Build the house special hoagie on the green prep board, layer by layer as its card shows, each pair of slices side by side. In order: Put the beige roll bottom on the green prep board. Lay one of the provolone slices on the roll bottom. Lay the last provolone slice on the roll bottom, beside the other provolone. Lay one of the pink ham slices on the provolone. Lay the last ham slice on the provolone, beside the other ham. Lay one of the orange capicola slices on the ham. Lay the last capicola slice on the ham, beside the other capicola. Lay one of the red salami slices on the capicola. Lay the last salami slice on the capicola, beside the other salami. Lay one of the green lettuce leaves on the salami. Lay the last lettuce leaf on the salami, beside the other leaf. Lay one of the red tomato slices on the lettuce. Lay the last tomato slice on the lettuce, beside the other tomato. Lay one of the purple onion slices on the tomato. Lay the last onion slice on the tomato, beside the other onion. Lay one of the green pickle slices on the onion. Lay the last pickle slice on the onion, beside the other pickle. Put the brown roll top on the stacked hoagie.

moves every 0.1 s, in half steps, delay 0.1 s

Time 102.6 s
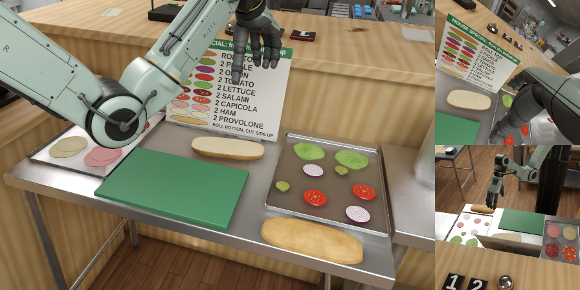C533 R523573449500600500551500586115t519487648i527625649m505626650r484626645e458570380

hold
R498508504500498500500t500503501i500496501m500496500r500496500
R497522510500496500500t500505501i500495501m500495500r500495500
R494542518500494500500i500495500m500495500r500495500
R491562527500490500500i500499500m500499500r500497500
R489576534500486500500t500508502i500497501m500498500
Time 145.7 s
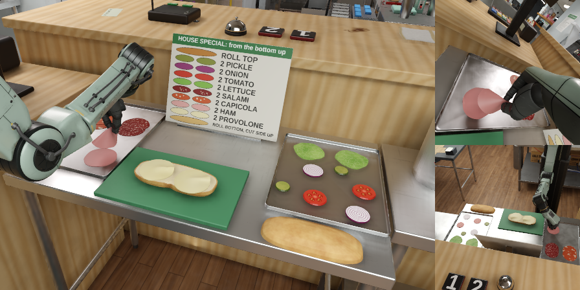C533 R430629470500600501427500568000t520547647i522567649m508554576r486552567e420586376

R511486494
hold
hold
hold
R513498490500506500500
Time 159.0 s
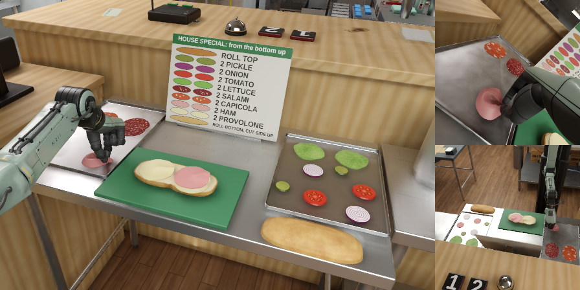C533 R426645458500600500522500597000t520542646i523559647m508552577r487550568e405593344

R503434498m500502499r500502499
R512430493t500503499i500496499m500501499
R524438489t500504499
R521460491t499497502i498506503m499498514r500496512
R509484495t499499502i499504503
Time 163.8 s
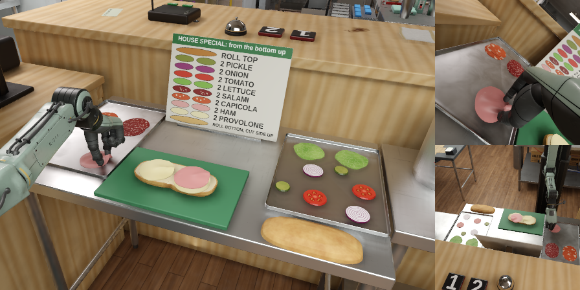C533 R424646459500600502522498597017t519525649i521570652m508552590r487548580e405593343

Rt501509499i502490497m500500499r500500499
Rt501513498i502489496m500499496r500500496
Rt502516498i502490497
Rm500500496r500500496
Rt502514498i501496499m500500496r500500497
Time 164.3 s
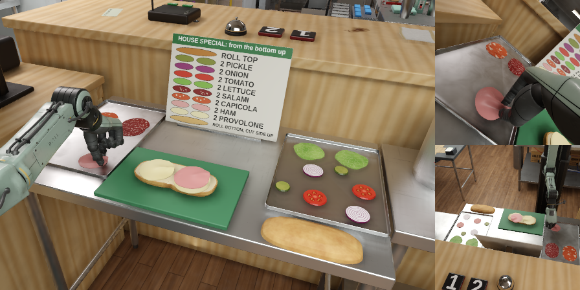C533 R424646458500600500522500597000t519533648i524553647m508552586r487548576e405593343

Rt502513497i501494497m500500496r500500497
Rt502513497m500500496r500501497
Rm500500496r500501497
R501500502m500500496r500501497
R501486502m500501497r500501497
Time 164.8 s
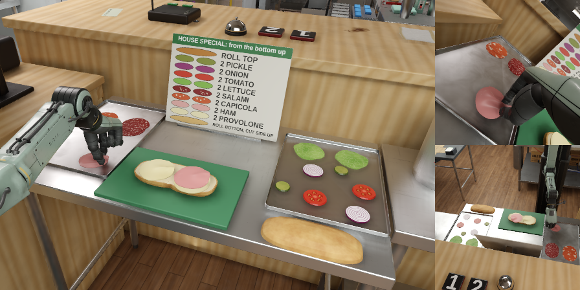C533 R424646458500600499522501597000t519536648i525555648m508552578r487549571e405593344

R501462502m500501498
R502438499m500502498r500501498
R511430494r500502499
R521432488
R524446489
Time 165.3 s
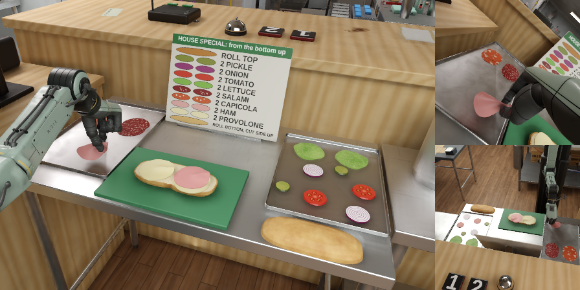C533 R427631457500600501522499597000t519536648i525555648m508554575r487552568e406593344

R523464490
R515482493
hold
hold
hold
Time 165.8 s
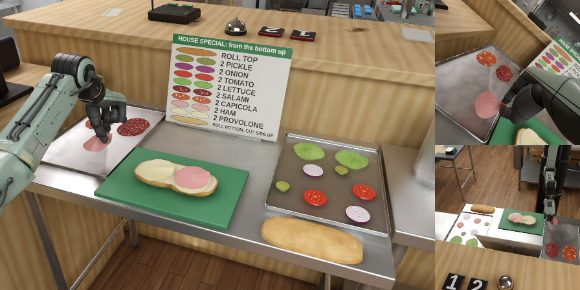C533 R430626455500600500522500597000t519536648i525555648m508554575r487552568e406593345

R517498492
R536496482
R559494472
R577492462
R590490455
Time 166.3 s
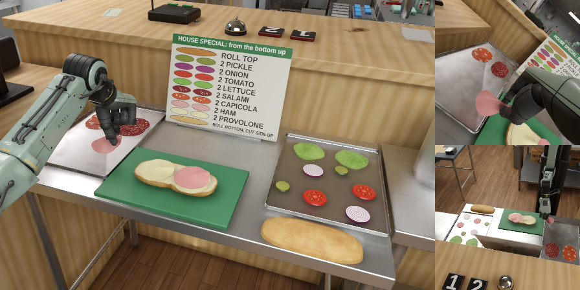C533 R439625451500600500522500598000t519536648i525555648m508554575r487552568e406593344

R594490455
R594492455
R591496457
R573512466
R554530478
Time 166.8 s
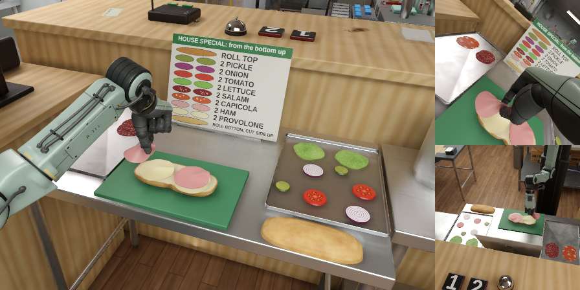C533 R466624438499600501522499598000t519536648i525555648m508554575r487552568e409593346

R533538487
R516534495
R507520499
hold
hold
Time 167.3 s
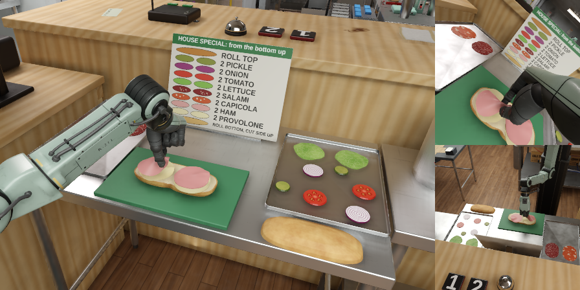C533 R471631436500600500522500598000t519536648i525555648m508554575r487552568e410593346

hold
Ri500492497
Rt501507499i499500500m500499503r500499502
Rt501499500i497516502m500498509r500499506
Rt501494501i496525503m500499508r500496509
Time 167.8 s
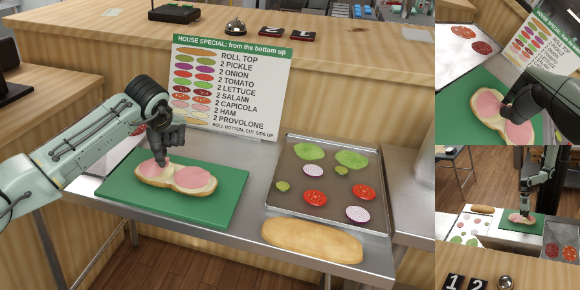C533 R471631436500600500522500597000t519537648i523559649m508553580r487551571e410593346

Rt501492501i497526501m500499509r500497508
Ri498514500m500500507r500499506
Rt500498500m500500504
hold
hold
hold
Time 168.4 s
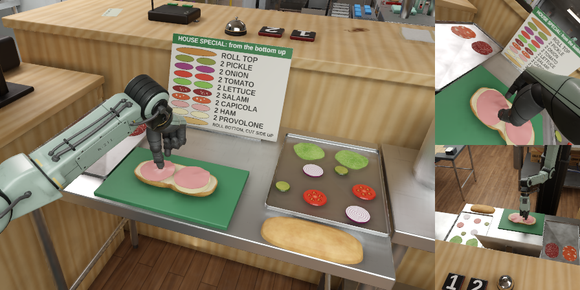C533 R471631436500600500522500597019t520530649i520583650m508552589r487549580e410593346

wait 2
R493490511t500498500i500502500
R484482525500498500500
R470484546499492498500
R458490566500488500500
R449494578500484500500
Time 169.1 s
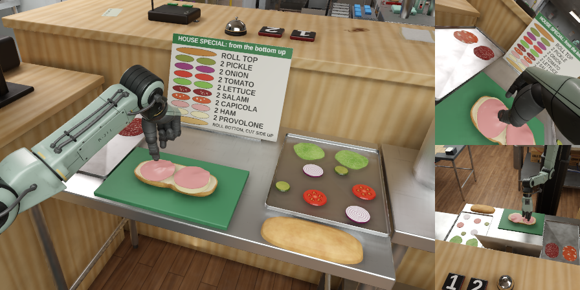C533 R466628443500600500518500598021t519528649i520585650m508552589r487549580e411593349

R447498582500482500500
R447500585501482502500
R447500585501482502500
R446502583501482502500
R447504585503482500500
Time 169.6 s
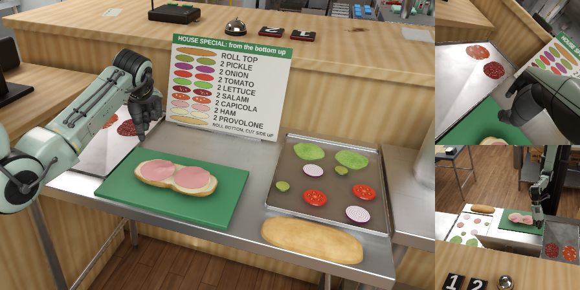C533 R450628469500600499500501600021t519528649i520585650m508552589r487549580e417590365

R447506585503484500500
R446506583501484502500
R447508585501482502500
R447510585503482500500
R447512585503484500500
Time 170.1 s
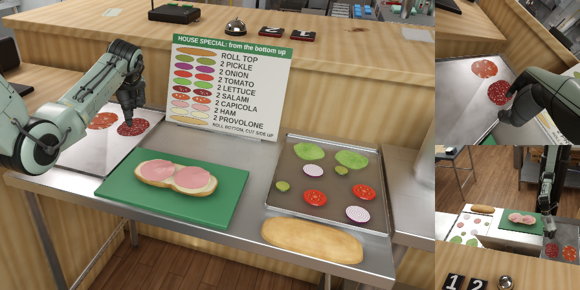C533 R435630492500600499484501599021t519528649i520585650m508552589r487549580e418584383

R446512583503484500500
R448512583503482500500
R450512582503484500500
R451510577503486500500
R456510570503486500500
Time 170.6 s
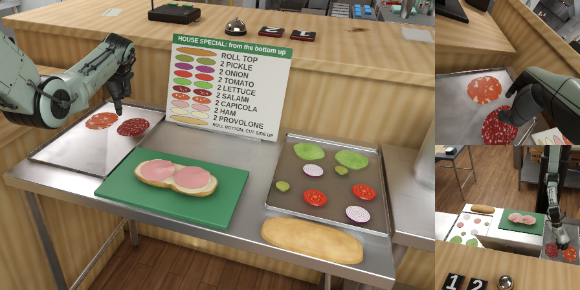C533 R422633512500600499470501595021t519528649i520585650m508552589r487549580e418574399

R466508554503488500500
R477504538503492500500
R490502520
hold
R500500500
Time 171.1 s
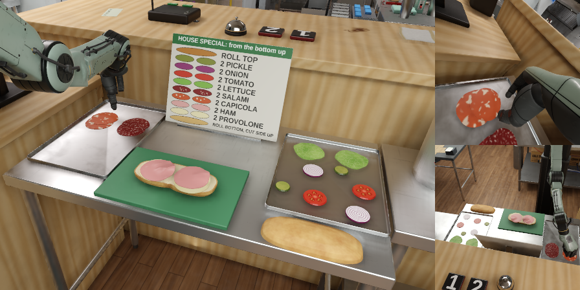C533 R415635524500600499463501593021t519528649i520585650m508552589r487549580e417562414

hold
hold
R497510500
R494524502
R491538502
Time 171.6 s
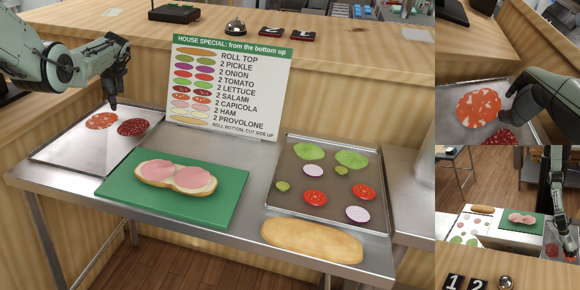C533 R414637524500600500463500593021t519528649i520585650m508552589r487549580e417562414

R490546503
R491542502
R496530501
R502518499
hold
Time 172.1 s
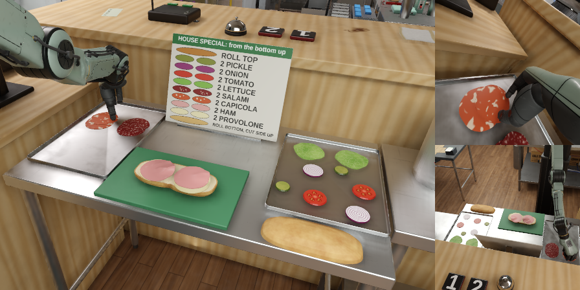C533 R412646524500600500463500593022t520527649i520585650m508552589r487549580e416557419

hold
hold
Rt499503500i500496500
Rt499505500i500494500
Ri501493500
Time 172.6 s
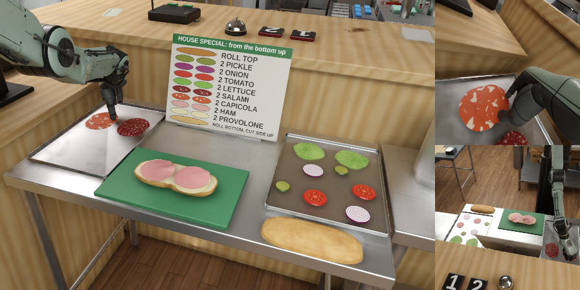C533 R413646524501600500463500593019t520529649i520582651m508552589r487549580e416557419

Rt500505500i501493500
Rt500501500i501493500
Ri501493500
Ri501493500
Ri501493500
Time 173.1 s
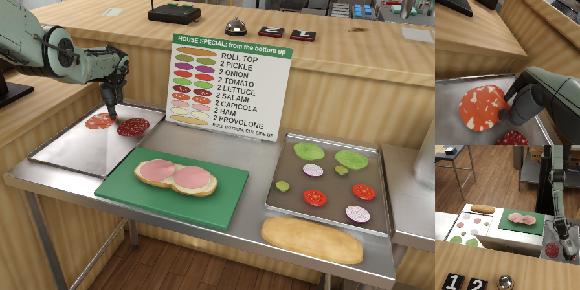C533 R413645524501600500463500593014t520529649i521572651m508552589r487549580e416557419

Ri500493499
Ri501492499
Ri501493499
Ri501495499
Rt499503499
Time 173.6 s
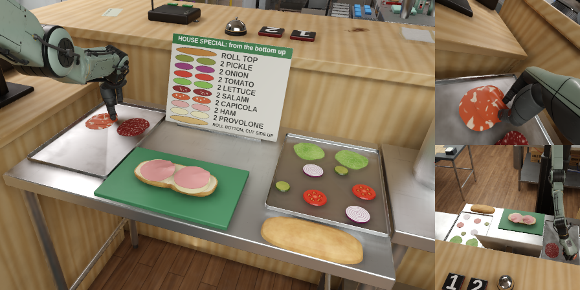C533 R413646524501600500463500593009t520529649i523561650m508552589r487549580e417557419

Rt500508499i501497499m500500499r500500499
Rt500512498i501494498m500500497r500500496
Rt500515497i501491497m500500496
Ri501492497m500500496r500500496
Rt501510498m500500496r500500497
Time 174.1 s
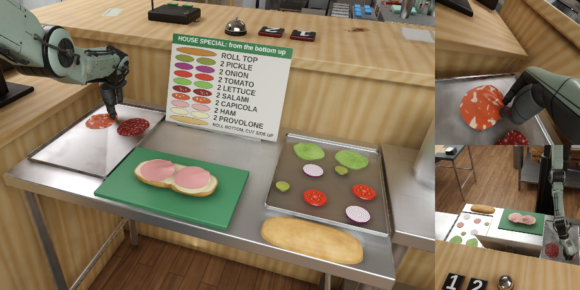C533 R413646524501600500463500593000t520536648i523556649m508552586r487549576e417557419

Rt501512498i502491497m500500496r500500497
Rm500500496r500501497
Rt501512497m500500496r500501497
R499504498t501513497i501491496m500500496r500501497
R499492498r500501497
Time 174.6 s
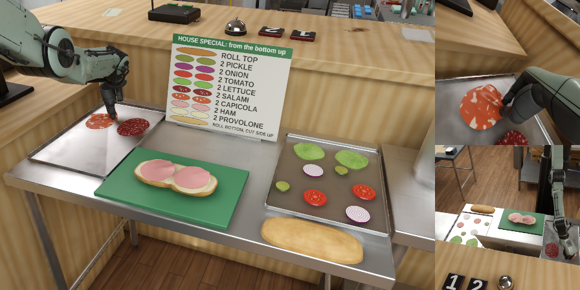C533 R413646524501600500463500593000t520536648i525555648m508552579r487550571e416557419

R499472498m500501498r500501497
R502448499m500501498r500501498
R507434492r500501499
R512432483m500501499
R517442479
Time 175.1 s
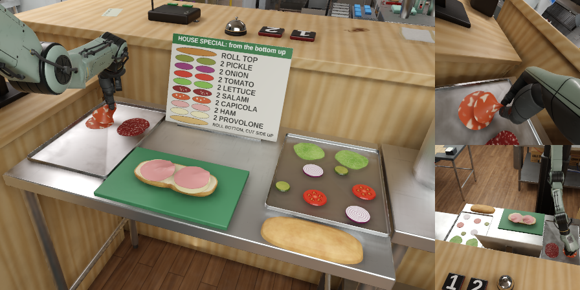C533 R414632522500600501463500593000t519536649i525554648m508554576r487551568e416565411

R517460479
R513476485
R507490492
hold
hold
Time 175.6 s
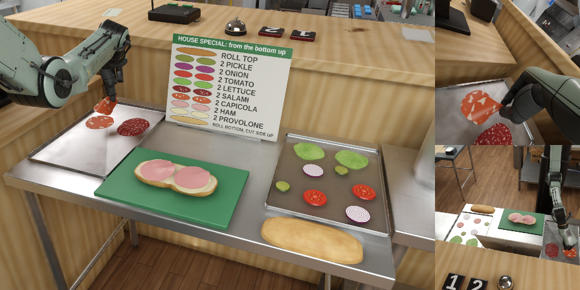C533 R416626519500600500463500593000t519536649i525554648m508554575r487552568e417568408

hold
R511498489
R525498473500502500500
R540498454500504500500
R552496439498506501500
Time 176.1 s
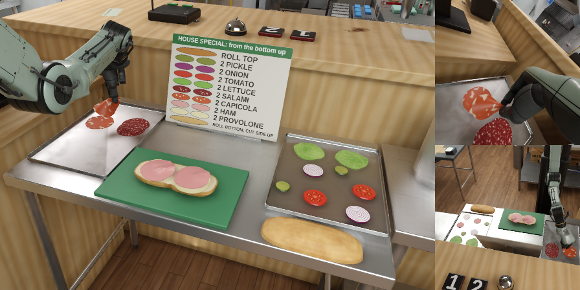C533 R420626515500600500464500593000t519536649i525554648m508554575r487552568e418570405

R561496429498508501500
R565496424500508500500
R565496424500508500500
R565496424497508500500
R565496424497508500500
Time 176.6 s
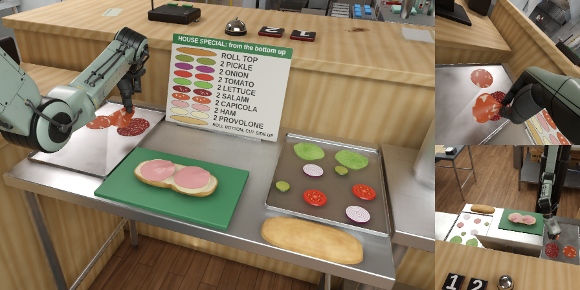C533 R437624495500600501471499596000t519536649i525554648m508554575r487552568e421580389

R566496423498508501500
R566496423498508501500
R566494423497508500500
R566496423497508500500
R566496425497510500500
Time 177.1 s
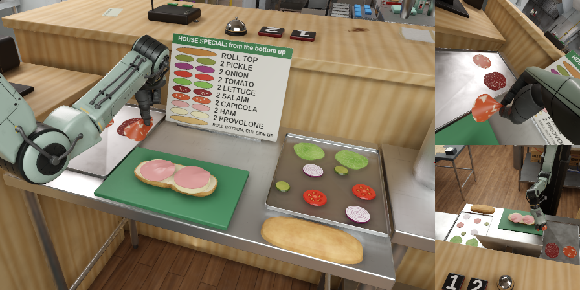C533 R455623474500600501478499598000t519536649i525554648m508554575r487552568e424586375

R565496424497508500500
R566496423497508500500
R565496424500508500500
R562498421500508500500
R561500419497510500500
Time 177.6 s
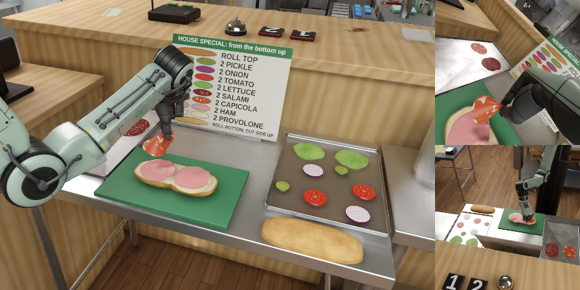C533 R473622453500600501486499599000t519536649i525554648m508554575r487552568e425589364

R561500419497510500500
R560500420497508500500
R558504424497508500500
R550520443497506500500
R541536465499504498500
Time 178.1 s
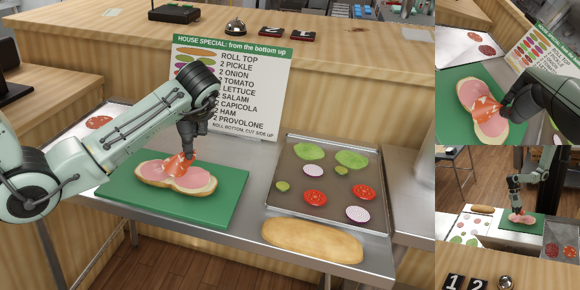C533 R489622431500600500495500600000t519536649i525554648m508554575r487552568e427590356

R529538485
R518532496
R508518501
hold
R498498501500500500500
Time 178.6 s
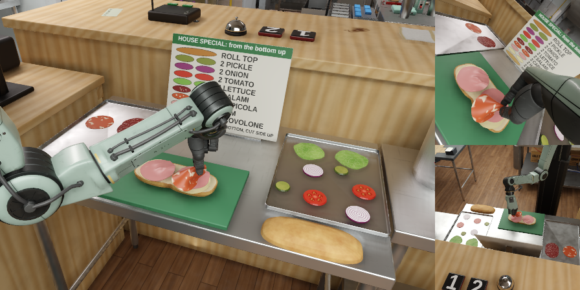C533 R494630428500600500496500600000t519536649i525554648m508554575r487552568e428590355

hold
R500500500i500493497
Rt502509498i499501500m500499503r500499502
Rt501500500i496519504m500498509r500499506
Rt501494500i496526503m500499508r500496509
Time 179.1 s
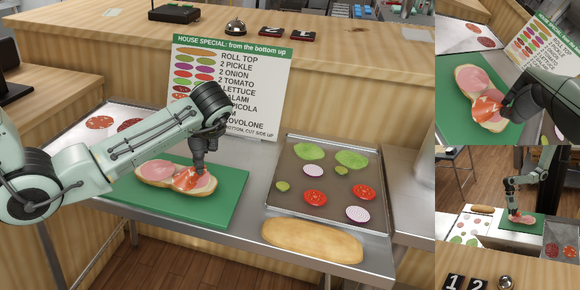C533 R494630428500600500496500600000t518536648i524555648m508553578r487551569e428590355

Rt501492500i497526501m500499509r500497508
Rt500494500i498518499m500500507r500499506
Ri499506499m500500504
hold
hold
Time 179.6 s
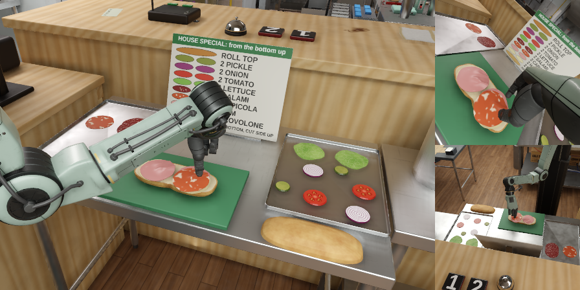C533 R494630428500600500496500600019t519529648i520583650m508552589r487548579e428590355

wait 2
R490490510t500498500i500502500
R479482522
R460484539500502500500i500501500
R443490557500504500500
R432494569500504500500
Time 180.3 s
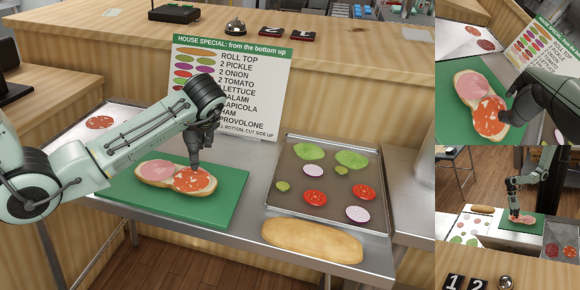C533 R488627435500600500497500600022t519527648i520585650m508552589r487548580e425590357

R427498572500504500500
R427500572500506500500
R429500571
R429502571503504500500
R428504574503504500500
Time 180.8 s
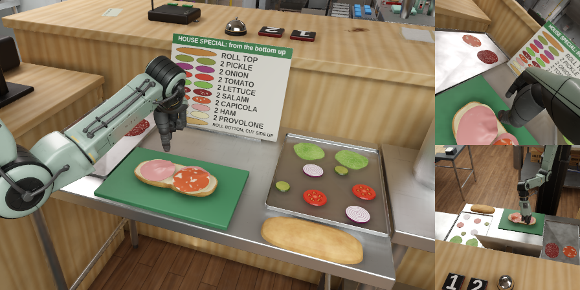C533 R468627455500600499501501600022t519527648i520585650m508552589r487548580e420590361

R428504574503504500500
R427506572503504500500
R427510572501506502500
R429510571
R430510573503504500500
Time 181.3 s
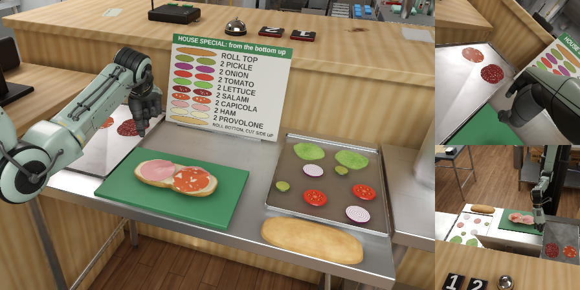C533 R450629473500600499505501600022t519527648i520584650m508552589r487548580e417589367

R430512573502504499500
R429512571502504499500
R429510571503504500500
R429510571501506502500
R430510573
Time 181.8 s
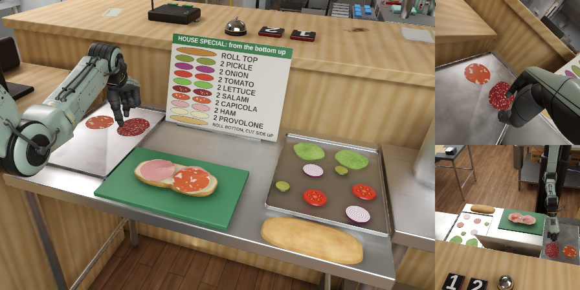C533 R428632495500600499510501600022t519527648i520584650m508552589r487548580e412584383

R433510570503504500500
R438510564503504500500
R451508548
R469504532502502499500
R487502515
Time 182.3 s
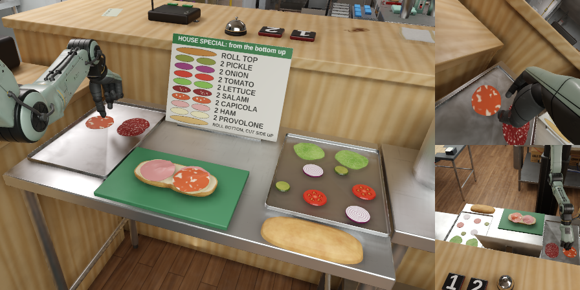C533 R412635511500600500513500599022t519527648i520584650m508552589r487548580e408578396

hold
R502500499
hold
R500502500
R501512502
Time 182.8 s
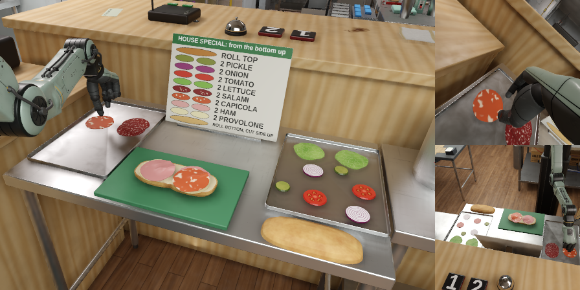C533 R411635513501600500514500599022t519527648i520584650m508552589r487548580e407578396

R502524503
R504540505
R502548506
R501544504
R501530502
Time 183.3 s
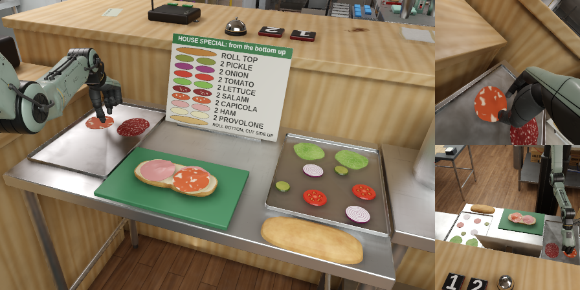C533 R411644514500600500513500599022t519527648i520584650m508552589r487548580e408576398

R500514500
Rt500501500
R500510497
Ri499501500
R500510497498500501500t500501500i500499500
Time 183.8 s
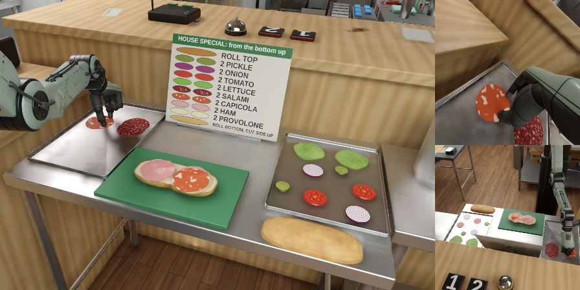C533 R411646514500600501513499599022t519527648i520584650m508552589r487548580e408576398

Rt500504500i500496500
hold
Rt501504500i501495500
Rt501505500i501494500
Rt500505500
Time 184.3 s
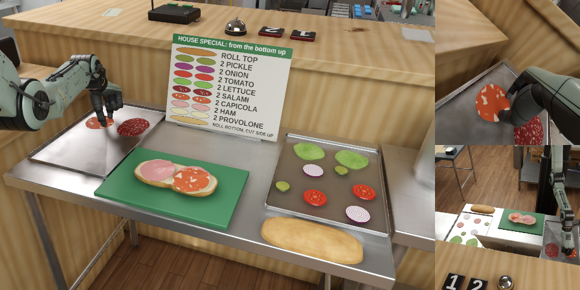C533 R411646514500600500513500599020t519528649i520582650m508552589r487548580e408576399

Rt500505500i500494500
Rt500506500i501493500
Rt500506500i501493500
Rt500507499i501492499
Rt500507499i501492499
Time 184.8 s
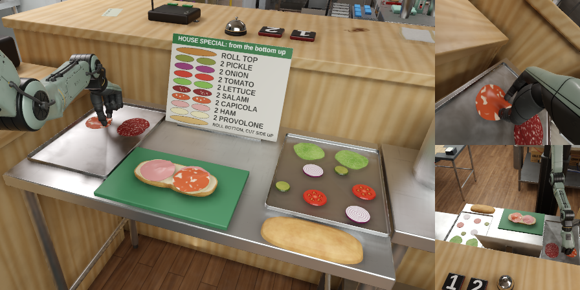C533 R411646514500600500514500599011t519533649i521573651m508552589r487548580e408576399

Rt501507500i501493500
Rt501501500i501495500
Ri501494500
Ri501493499
Ri501493499
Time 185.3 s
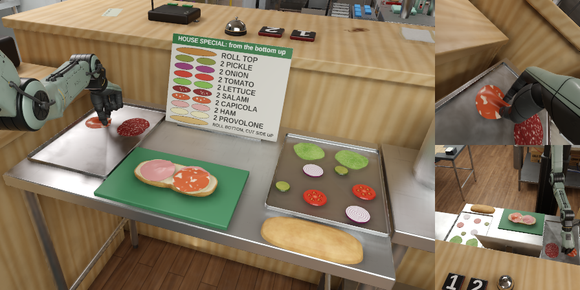C533 R411646514500600500513500599004t519536649i522566651m508552589r487548580e408576399

Rt500504499i500497499
Rt501508498i501496498m500500499r500500499
Rt501512497i501492497m500499496r500500496
Rt501512497i501491497
Rm500500496r500500496
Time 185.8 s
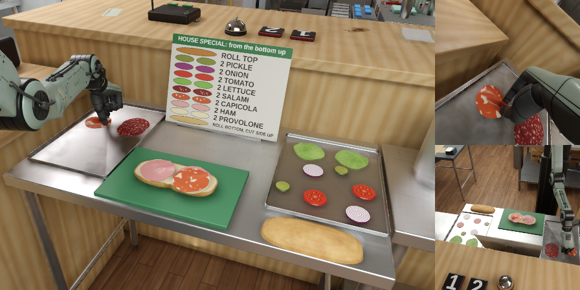C533 R411646514500600500513500599000t519538648i523559649m508552588r487548578e408576399

Rm500500496r500500497
Rt501512497m500500496r500500497
Ri502491496m500500496r500501497
Rm500500496r500501497
R502506499m500500496r500501497
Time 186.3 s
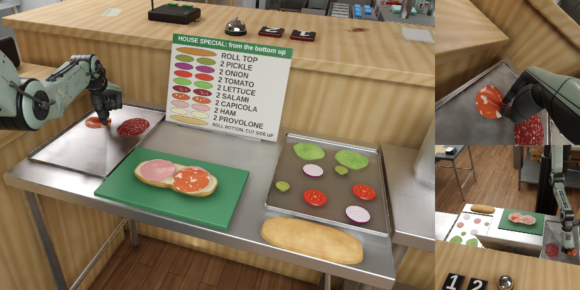C533 R411646514500600500513500599000t519539648i523559649m508552580r487549572e408576399

R500494500m500501497r500501497
R500478500
R502454499m500502499r500501498
R503436495r500502499
R509430485m500501499
